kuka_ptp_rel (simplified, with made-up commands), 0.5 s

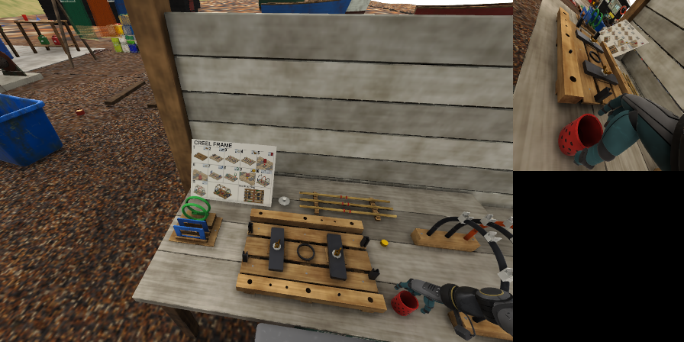R joints 98 62 47 99 -8 44 -103, 329 -283 74, 0 0 -100, 74 68 0, 47, tips 13 -1 104, 13 80 105, 5 37 62. Torso joints 574. Base. Camera 23 169 815, 75 10 -65, 13 -99 0

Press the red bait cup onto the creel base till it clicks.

PTP_REL {A1 -0.59, A2 1.86, A3 -0.95, A4 -0.93, A5 -0.55, A6 -0.83, A7 -0.66}
GRIP(32.4)
SET_thumb({thumb_x 0.0, thumb_y 11.2, thumb_z -0.2})
SET_index({index_x 0.2, index_y -9.8, index_z 0.0})
